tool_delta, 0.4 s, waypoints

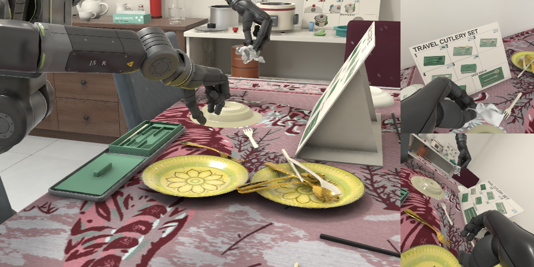R 13 309 1048, 22 94 26, 60 -34 72, 25, tips 15 27 124, 24 67 125, 6 67 125, -10 40 66, -22 39 60. L 144 243 1450, -14 90 -41, -94 1 33, 0, tips 18 -40 126, 26 -51 126, 7 -47 126, -10 -43 56, -22 -42 51. Base. Camera 1197, 0 32 95, 100 1 0

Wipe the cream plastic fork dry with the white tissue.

R500500500500500500501t500501500i500500500m500500500r500500500l500500500 L509501515497510502500t498488497i497507497m499505498r500500500l501501500 B500500500
